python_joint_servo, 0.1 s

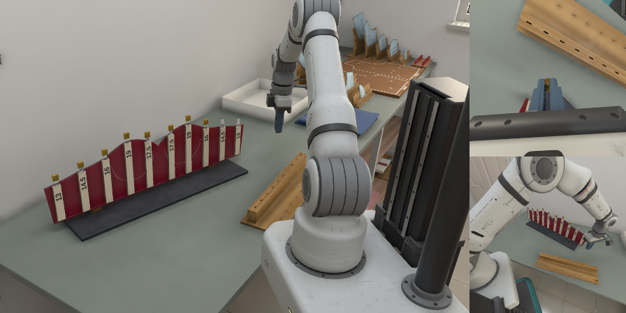R joints 101 44 83 0 53 -91, -56 -614 166, 0 0 -100, 17 99 0, 6. Torso joints 532. Base. Camera 461 682 768, -25 -85 -46, -97 26 4
arm.servo_j([1.758, 0.772, 1.445, 0.001, 0.921, -1.592])
arm.gripper.move(0.006)
torso.move(0.532)
base.move(0.000, 0.000, 0.000)

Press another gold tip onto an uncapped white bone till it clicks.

arm.servo_j([1.679, 0.717, 1.470, 0.001, 0.949, -1.687])
arm.gripper.move(0.000)
